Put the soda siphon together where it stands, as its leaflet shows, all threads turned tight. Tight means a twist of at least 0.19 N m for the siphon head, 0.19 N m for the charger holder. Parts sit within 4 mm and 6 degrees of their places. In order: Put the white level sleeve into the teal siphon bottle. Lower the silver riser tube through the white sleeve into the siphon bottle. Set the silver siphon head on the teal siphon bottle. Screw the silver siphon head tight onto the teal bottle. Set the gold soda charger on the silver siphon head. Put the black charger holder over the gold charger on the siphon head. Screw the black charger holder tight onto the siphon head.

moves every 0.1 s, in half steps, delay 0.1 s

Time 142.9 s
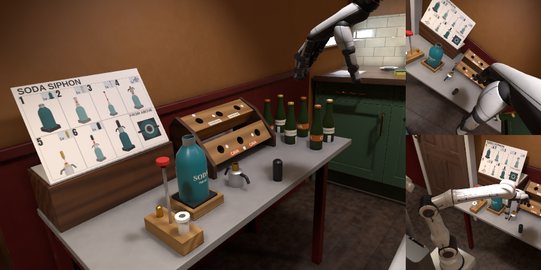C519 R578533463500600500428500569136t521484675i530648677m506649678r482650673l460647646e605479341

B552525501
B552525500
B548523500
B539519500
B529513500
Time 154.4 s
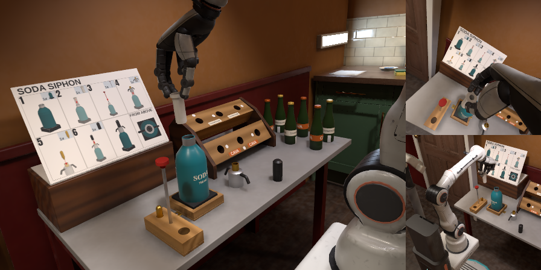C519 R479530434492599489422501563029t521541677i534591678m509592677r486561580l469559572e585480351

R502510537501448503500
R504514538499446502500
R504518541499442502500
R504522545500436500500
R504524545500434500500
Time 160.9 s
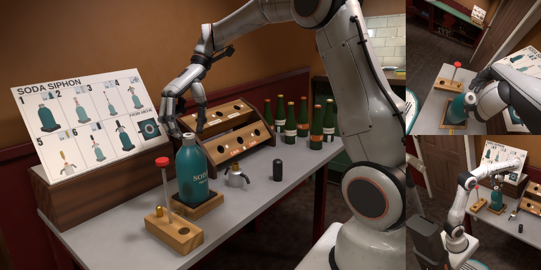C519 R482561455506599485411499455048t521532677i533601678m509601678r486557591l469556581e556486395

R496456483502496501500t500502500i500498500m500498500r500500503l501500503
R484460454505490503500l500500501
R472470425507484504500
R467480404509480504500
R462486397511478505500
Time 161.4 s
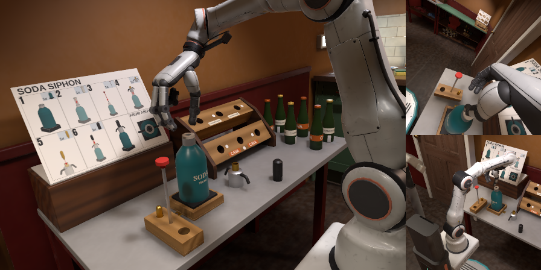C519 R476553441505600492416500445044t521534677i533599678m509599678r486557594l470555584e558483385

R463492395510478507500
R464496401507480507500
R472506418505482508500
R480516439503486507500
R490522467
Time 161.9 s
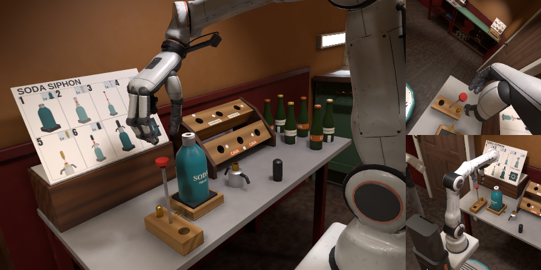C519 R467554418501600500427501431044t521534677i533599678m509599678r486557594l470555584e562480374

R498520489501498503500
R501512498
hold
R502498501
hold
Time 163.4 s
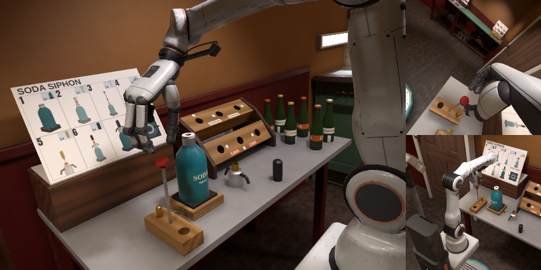C519 R466557417500600500428500431044t521534677i533599678m509599678r486557594l470555584e562480374

hold
hold
R504510500
R506524499t500503500i500496500m500497500
R506538499498500499500t500506500i500494500m500495500
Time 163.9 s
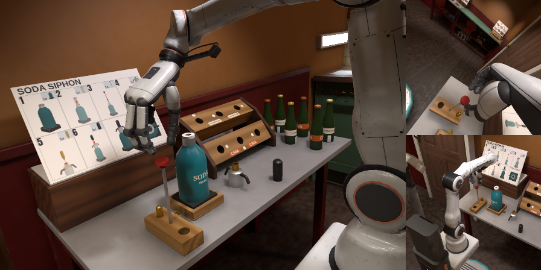C519 R467559417500600501428500431042t521535677i533598678m509598678r486557594l470555584e562480374

R504544498i500493500m500495500
R503536499t500505500i500493500m500495500
R503522499t500505500i500493500m500495500
Rt500505500i500493500m500495500
R503502499t500501500i500498500m500499500
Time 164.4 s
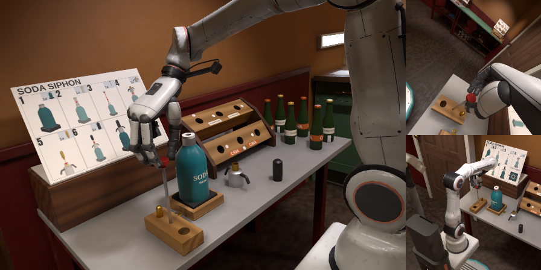C519 R467567417500600500428500431027t521541677i534587679m509591678r486557594l470555584e561480375

Rt500505499i500497499m500498499r500500499l501500499
Rt501511497i499496498m500496498r500500496l501501496
Rt501510497
Rr500500496l501501496
Rr500500496l501501497
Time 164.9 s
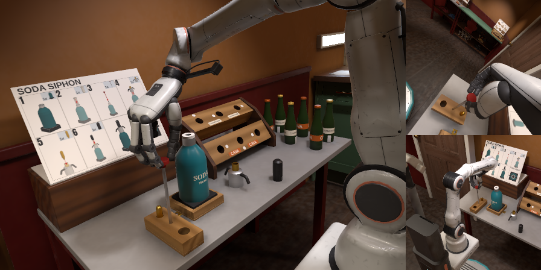C519 R467567417500600500428500431025t522542677i534587678m509590678r486557589l470557580e561480375

Rr500500496l500501497
R501496498r500501496l500501497
R500484500r500501496l500501497
R502468501
R503450499r499501496l500501497
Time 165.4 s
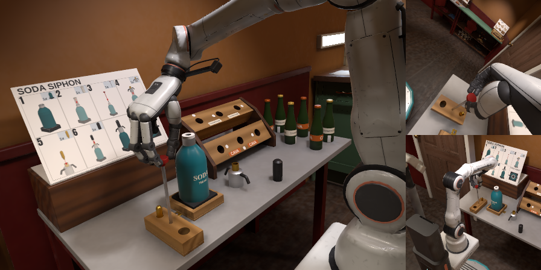C519 R467564417500600500428500431025t522542676i534587678m509590678r486558583l470558575e561480374

R502436501
R506430509500504500500
R510428518500508500500i499495498r500502498l500500499
R514420533498512499500t501511497m500495498
R518408545498516499500t501512497i499494498m500494498r500502499
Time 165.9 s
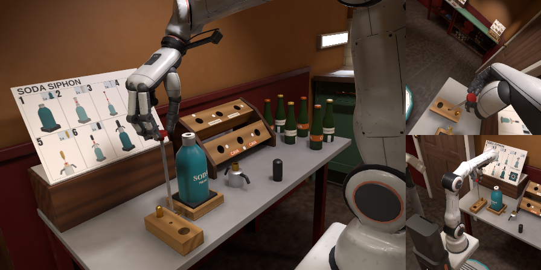C519 R468545420500600500424500435025t522543676i534587678m509590678r486560580l469559573e563479373

R521404552498520499500
R523404553500520500500
R522406555500520500500
R522404555498520499500
R522406557498520499500
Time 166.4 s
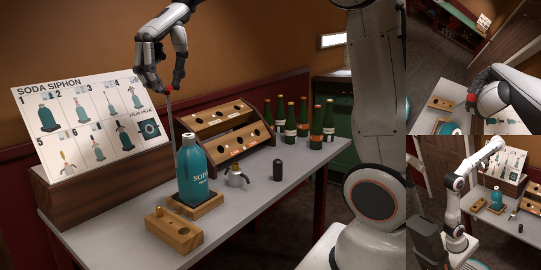C519 R474519435499600498414498450025t522543676i534587678m509590678r486561579l469559572e562480378

R525412561500522500500
R529422566500526500500
R529438569498526499500
R525476561498522499500
R519512548500518500500
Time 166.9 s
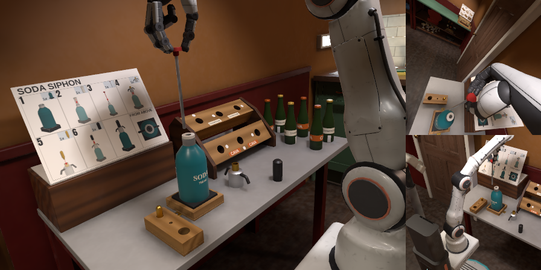C519 R481502452499600497405498470025t522543676i534587678m509590678r486561579l469559572e559483389

R511526526500510500500
R506522509
R502514501t500510498i499495499m499495498
Rt500508498i499496499m500496498
hold
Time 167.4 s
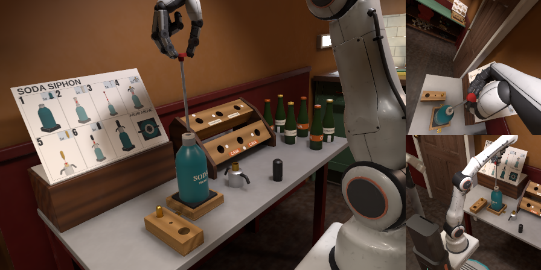C519 R482507455499600496403498474025t521543676i534587678m509590678r486561579l469559572e560483388

hold
hold
hold
hold
hold
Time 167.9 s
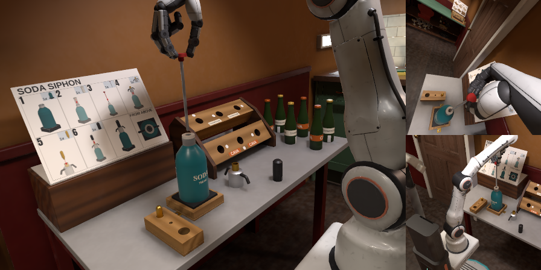C519 R482507455499600497403498474025t521542676i534587678m509591677r486561579l469559572e560483388

hold
R502500497
R500502493503502499500
R499504490
R499506490503500499500
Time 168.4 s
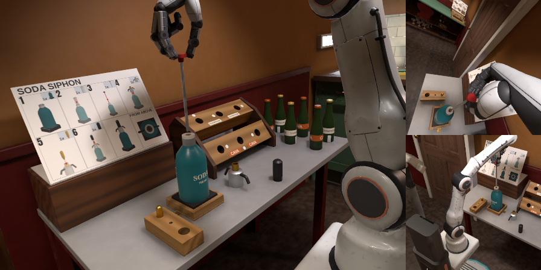C519 R482507454499600498403499475025t521542676i534587678m509591677r486561579l469559572e561482386

R499508494
R499508497
R501508498
R503506499
R503506499
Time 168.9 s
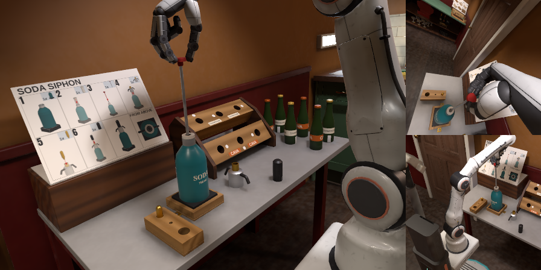C519 R481510454499600498403499474025t521542676i534587678m509591677r486561579l469559572e561482385

R503508499
hold
hold
hold
R501512498
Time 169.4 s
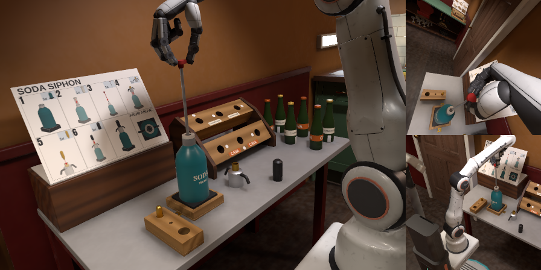C519 R481511454499600498403499474025t521542676i534587678m509591677r486561579l469559572e561482384

R501530498
R501558498
R501576498t502509498
R503588499
R502590501t502510498m499495499
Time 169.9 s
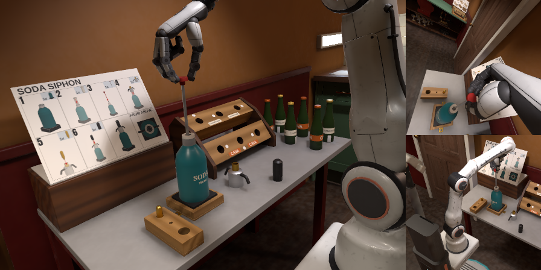C519 R481528454499600498403499474025t522542677i534587678m509590677r486561579l469559572e564481380

R502590501t501512497i499495499m499494498
R503588499
R503590499i499494498
R501586498
R501574498
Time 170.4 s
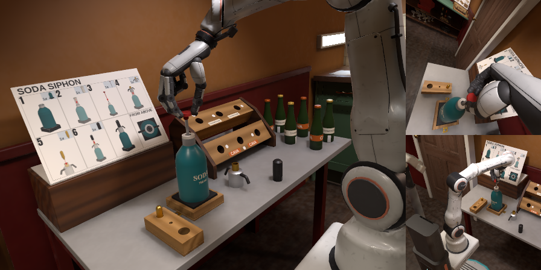C519 R481553454499600498403499474024t522543676i534587678m508590678r486561579l469559572e564480380

R501558498t500509498i499496499m500496499
R503536499t500503500i500499500m500499500
R503518499t500499500i500501500m500501500
R503506499t500499500i500501500m500501500
Rt500498500i500502500m500502500
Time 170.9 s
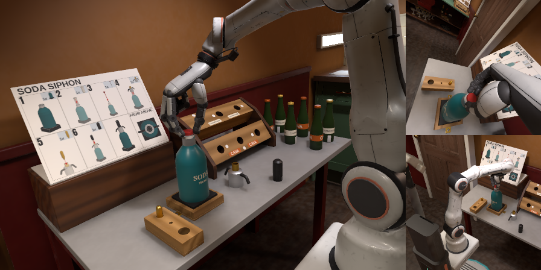C519 R481562454499600498403499474028t522541677i534588678m508592678r486561579l469559572e563481381

Rt500498500i500502500m500502500
R501498498t500495500i500507500m500505500r500499502l500499502
Rt500494500i500509500m500506500r500496504l500499504
Rr500498508l501498504
Rr500499506l501498508
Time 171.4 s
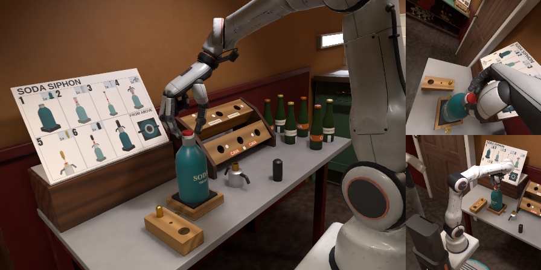C519 R481562454499600498403499474042t522535677i534597678m508598678r486557584l469558576e563481381

Rr500500504
R503494499r500500503l501499506
R503480499m501500500r500500503
R505462503t500505500i500496500m501495500r500500505
R517442511t500504499i500498499m500498499
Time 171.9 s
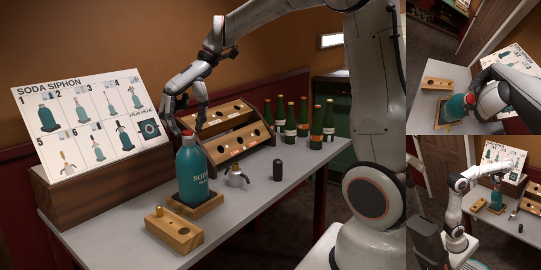C519 R481558455499600499403499474041t522535677i534597678m509598678r486557591l470555584e564480380

R532442523501498498500t500501500i500498500m500499500
R553468539501496498500t500502500i500499500m500499500
R567506551500494500500t500502500m500498500
R573538557500496500500t500501500i499500500m500499500
R570560555501496498500i500499500m500499500
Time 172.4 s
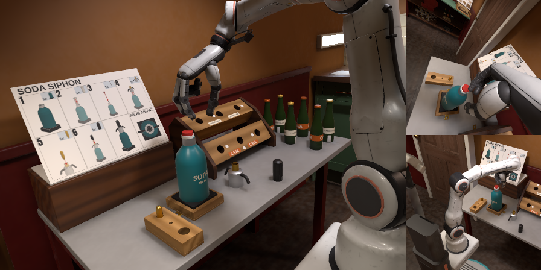C519 R495554466499600500404499471035t522539676i534595678m509595678r486557594l470555584e565481385

R566572550501496498500
R561578546501496498500
R557582544501496498500
R553584539501496498500
R545584534
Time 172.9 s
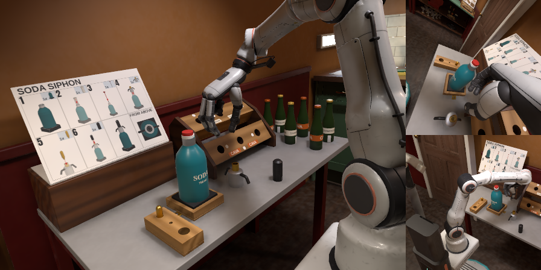C519 R511575478499600500405499468034t522539677i534594678m509594678r486557594l470555584e566485397

R536582526501498498500
R524570515
R513556509
R505536503
R503518499
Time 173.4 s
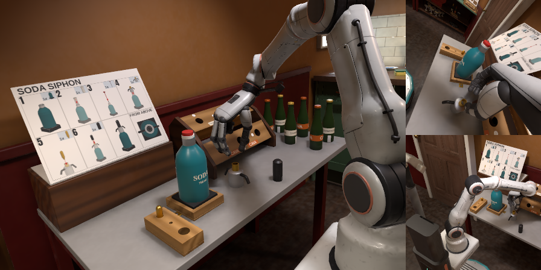C519 R517593483499600500406499467034t522539677i534594678m509594678r486557594l470555584e566490405

R501506498
hold
hold
hold
hold
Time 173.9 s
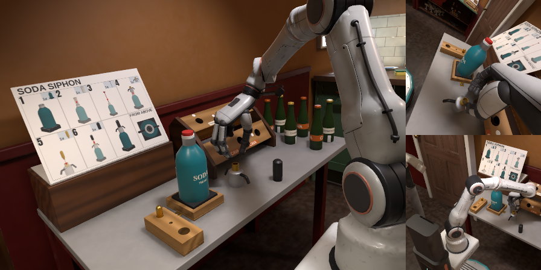C519 R517594483500600500406500467034t522539677i534594678m509594678r486557594l470555584e566490405

hold
R499496497
hold
hold
hold
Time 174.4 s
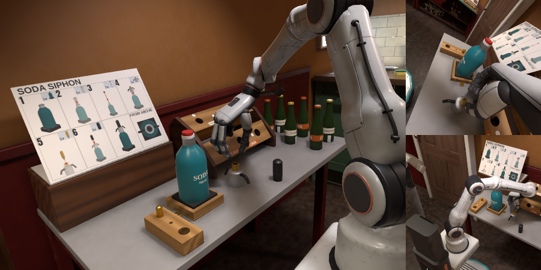C519 R517594483500600500406500467034t522539677i534594678m509594678r486557594l470555584e565489405

hold
hold
hold
hold
hold
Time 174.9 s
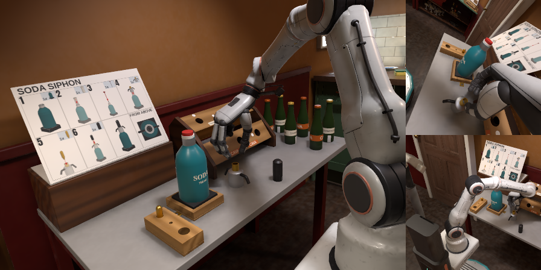C519 R517594483500600500406500467034t522539677i534594678m509594678r486557594l470555584e565489405

R504512498500498500500
R507526497t499502500i500498500m500497500
R507540497t499505500i500495500m500495500
R504544498m500495500
R502536497t500504500i500495500m500495500
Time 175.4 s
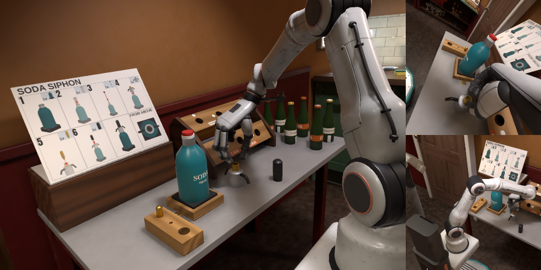C519 R518602483500600500406500466026t521543677i534590678m509590678r486557594l470555584e565491408

R501522498t500504500i500495500m500495500
R501508498t500504500i500495500m500495500
Rt500504500i500495500m500501500
R501500498501500498500t500499500i500495500m500501500
R501500498t500501500i500499500m500498500
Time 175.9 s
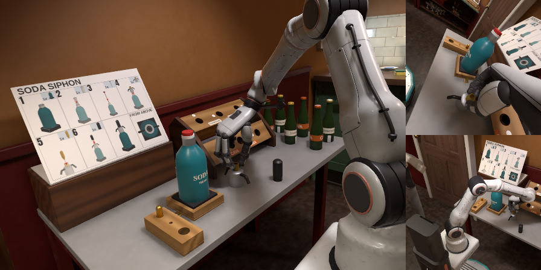C519 R518605483500600500406500466018t521546677i534583679m509587678r486557594l470555584e565492409

Rt501507498i499497498m500494498r500500499l500500499
Rt501512497i499496498m500493498r500500496l501500496
Rt501513496i499495498
Rt501513496m499494497r500500496l501501496
R501496498t501514496i498494498m499493497r500500496l501501496
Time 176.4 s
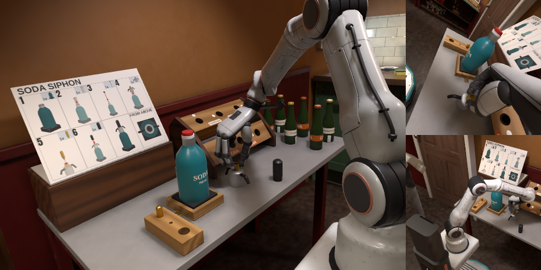C519 R518605483500600500406500466015t522548676i534583678m509585678r486557589l470556580e565492409

R501484498r500500496
R501468498r499501496l500501497
R498440496t501515496i499492498m500492497r499501496l500501497
R494418494r500501496l500501497
R488402490500498500500t501517494i499491497m500490496r500501496l500501497
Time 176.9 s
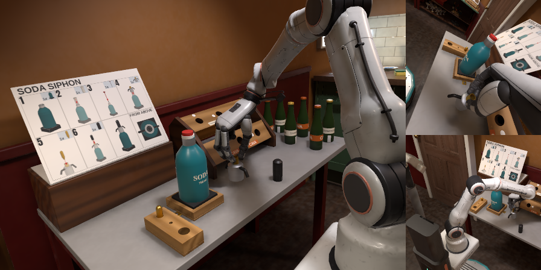C519 R517594482500600501406500466014t522549676i534582678m509585678r486558583l470558575e566489405

R480398483500498500500
R473398475500498500500i498492497r499502498l500501498
R466400471t501517495l500501499
R461406468498498499500
R455406463
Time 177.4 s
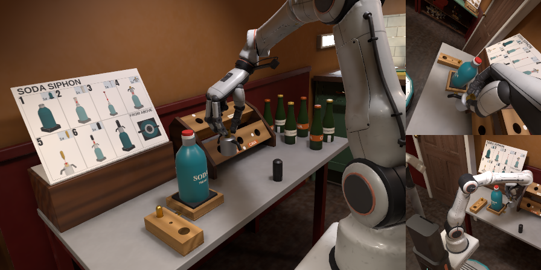C519 R510567476500600501407501464014t522549676i534582678m509585678r486560580l469559572e565484394

R454410461500498500500
R451412459500496500500
R449416457
R447418456497498501500
R447422454499496502500
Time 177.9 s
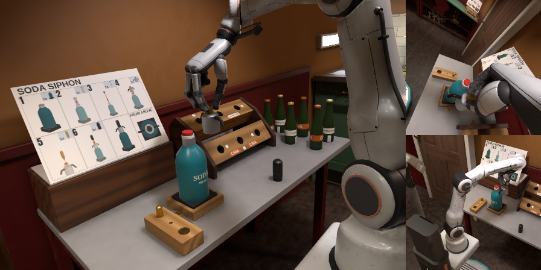C519 R496544465501600501407501462014t522549676i534582678m509585678r486560580l469559572e564482386

R446430455
R447450456500498500500
R456478462
R468510472499498502500
R482534484
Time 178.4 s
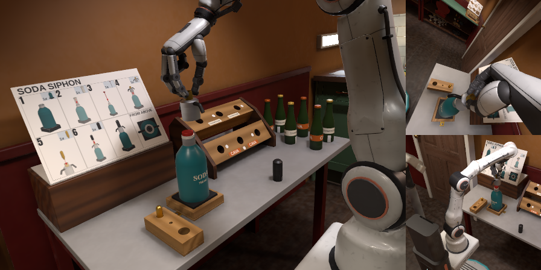C519 R483535455502600501408502460014t522549676i534582678m509585678r486560580l469559572e562481383

R494536494
R499522497
R503508499
hold
hold
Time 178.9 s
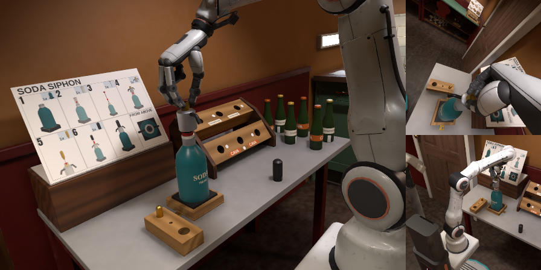C519 R482541454501600501408501460014t522549676i534582678m509585678r486560580l469559572e562481383

hold
hold
Rt500517495r500502499
hold
hold
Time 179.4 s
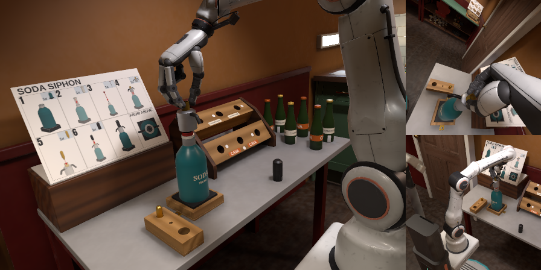C519 R482541454501600501408501460014t521549676i534582678m509585678r486561579l469559572e562481383

hold
R502500501499496502500
R502504504498488503500
R502508504500484504500
R502508501498490503500
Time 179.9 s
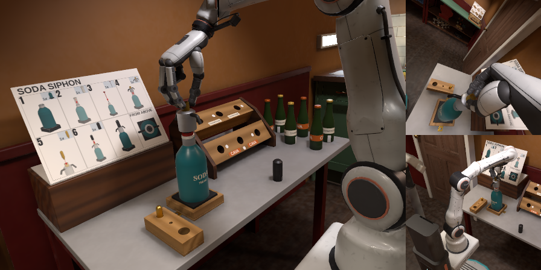C519 R482542455499600500412499453014t521549676i534582678m509585678r486561579l469559572e561482385

R503508499
R503508499
R501508498
hold
hold
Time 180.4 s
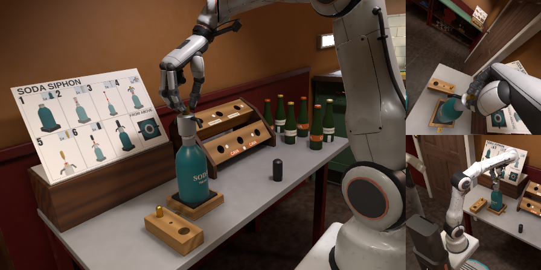C519 R482544455498600499412498452014t521549676i534582678m509585678r486561579l469559572e561482386

hold
hold
hold
R503500499
R504504500
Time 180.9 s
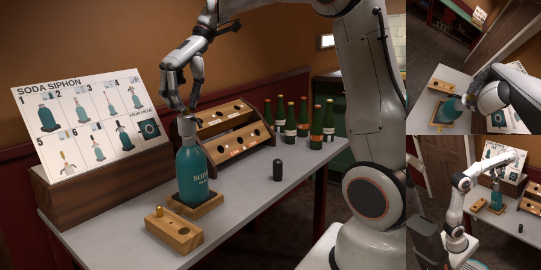C519 R482544455498600499412498452014t521549676i534582678m509585678r486561579l469559572e561482386

R504508500
R503508499
R501508498
R501508498
R501508498
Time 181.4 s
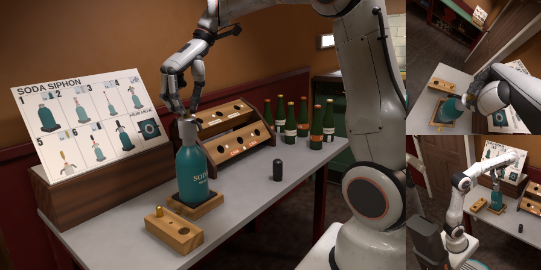C519 R482547455498600499412498452014t521549676i534582678m509585678r486561579l469559572e561482386

R503508499
R503506499
R503506499
R502506497
R502508497
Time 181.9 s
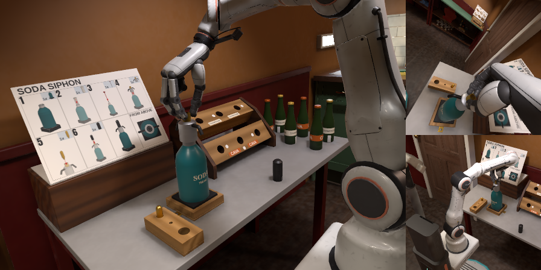C519 R482550455498600499412498452014t521549676i534582678m509585678r486561579l469559572e561482386

R501508498
R503508499
R503504499
R501498498
hold
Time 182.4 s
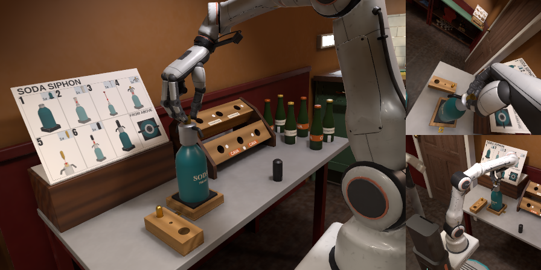C519 R482551455498600499412498452014t521549676i534582678m509585678r486561579l469559572e561482386

R503498499
hold
Rt499517495i499493498m500489495
hold
R503498499502502501500
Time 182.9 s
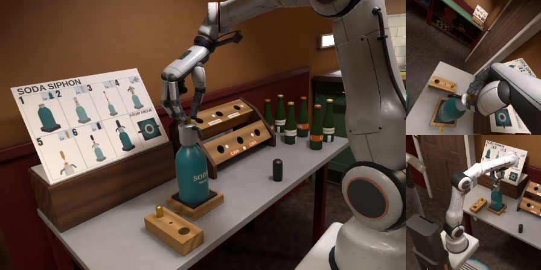C519 R482551455498600499412498452013t521549676i534582678m509585678r486561579l469559572e561482386

R502500497502514501500t499515496i498494498m499490496
R502500497500532500500
R502500497500556500500t500514496i498495498
R501500498502574501500
R501500498502578501500
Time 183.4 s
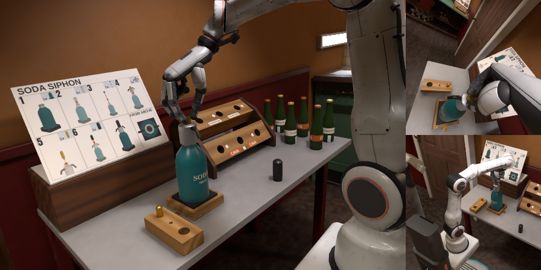C519 R482551454499600500401498489014t520548677i533582678m509585678r486561579l469559572e567479374

R503500499502574501500
R503500499503568502500
R504500498503562502500
R504502498503556499500
R503502499503552499500
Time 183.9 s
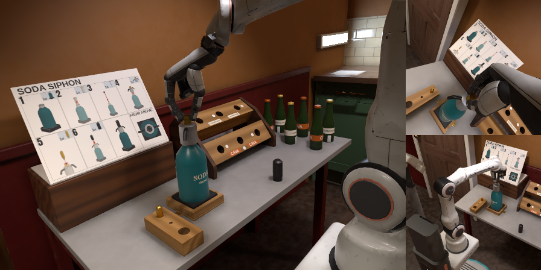C519 R482551454498600501413498548014t520549676i534582678m509586678r486561579l469559572e576478360

R501502498503550499500
R501502498502550501500t502513496
R503502499500548500500
R503502499501550498500
R503502499501552498500
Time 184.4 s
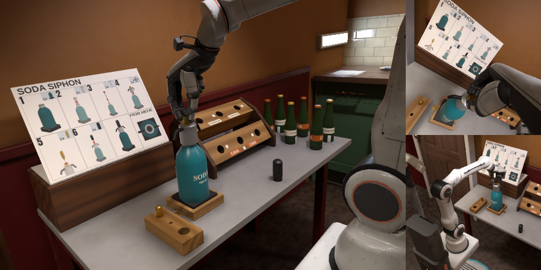C519 R481551454498600502444498583014t521549676i534583678m509586678r486561579l469559572e579478357

R501502498501556498500
R502502501499562497500
R502502501499574497500
R502502501501584498500
R502502501501590498500
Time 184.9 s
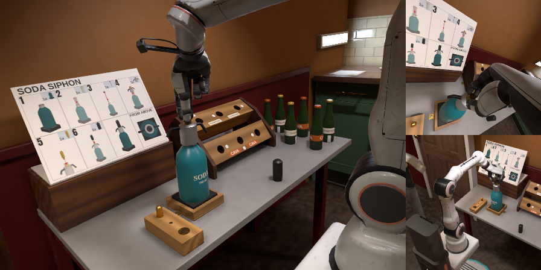C519 R481551454499600503504497600014t521549676i534583678m509585678r486561579l469559572e573478363

R501502503499594497500
R501502503497596498500
R502502501497594498500
R503502499497584498500t500509497i499496499m500494497
R503502499497564498500t500502500i500499500m500499500
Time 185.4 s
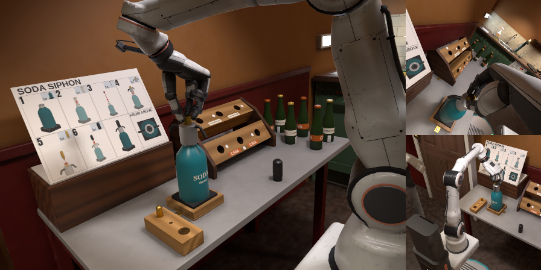C519 R481551455500600503578498563014t521548676i533582678m509585678r486561579l469559572e548483377

R503502499497536498500t500499500i500501500m500501500
R504502498497502498500t500499500i500502500m500502500
R504502498496470500500t500499500i500502500m500502500
R504498498496438502500t500499500i500503500m500503500
R504498498496416502500t500494500i500508500m500506500r500499502l500499502
